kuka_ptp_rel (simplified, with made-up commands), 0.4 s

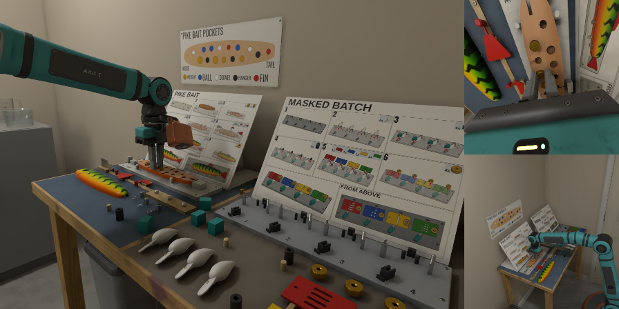R joints 44 12 91 0 77 92, 573 -499 44, 0 0 -100, 69 -72 0, 14. Base. Camera -267 -637 300, 96 -11 -26, -11 -99 3

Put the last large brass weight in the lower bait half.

GRIP(29.4)
